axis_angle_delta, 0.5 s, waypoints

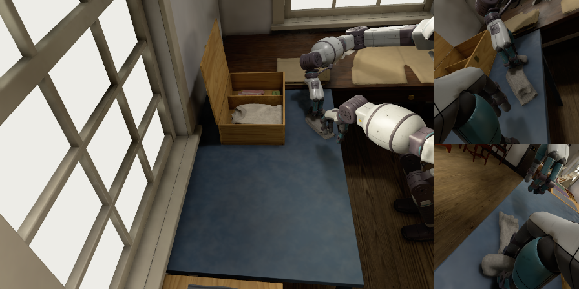R 657 -57 27, -1 5 -100, -9 99 6, 9, tips 21 41 152, 29 70 154, 6 71 154. L 606 215 109, 0 0 -100, -47 88 0, 50, tips 21 -23 153, 30 -94 154, 5 -93 154. Base. Camera 829 1408 1156, 18 -72 -67, -98 -14 -11

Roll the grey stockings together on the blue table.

right position: 0.0 -0.3 0.1; rotation: 0.98 0.18 -0.01 2.3; thumb: 0.1 -0.1 0.0; index: 0.0 -0.2 0.0; middle: 0.0 -0.1 0.0
left gripper: 5.0; thumb: 0.0 0.0 0.0; index: 0.0 0.0 0.0
base: 0.0 0.0 0.0
